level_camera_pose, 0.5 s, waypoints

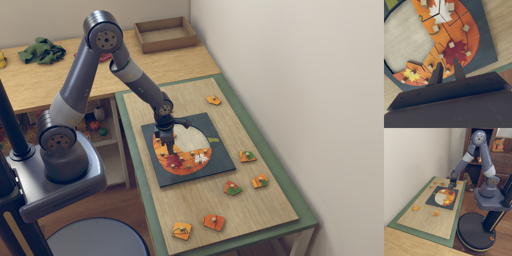R -85 1037 1020, 11 99 1, 8 0 -100, 27. Base. Camera 1915, 0 67 74, 100 0 0
R479759505511599501508500400027 B500500500

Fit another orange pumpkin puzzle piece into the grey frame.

R486759459504600500517500402027
